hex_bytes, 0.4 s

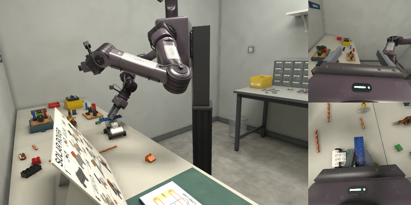R -268 337 1054, -57 78 -27, -49 -6 87, 31. L -308 44 995, -33 7 94, 93 -16 34, 110. Base. Camera 1233, -1 25 97, 100 6 0

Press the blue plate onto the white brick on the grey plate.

7AD7F48658757E683EFFC80380C7F8800800800000800800800
